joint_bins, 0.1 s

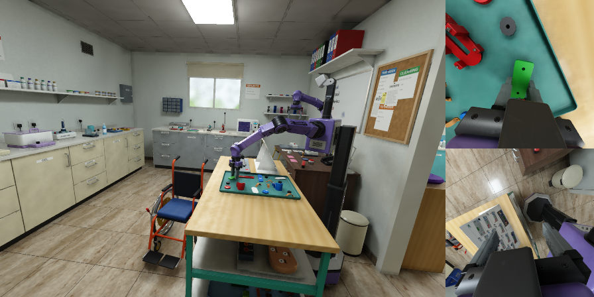R joints 155 52 64 112 90 128 -100, 361 -199 461, 0 0 -100, -94 -35 0, 94. L joints 114 62 20 69 -40 -60 83, 476 578 29, 0 0 -100, 98 -18 1, 33. Torso joints 825. Base. Camera -259 1650 523, 61 -76 -22, -77 -64 5

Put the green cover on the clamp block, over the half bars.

128 128 128 128 128 128 128 255 129 124 135 136 122 125 112 1 128 128 128 128
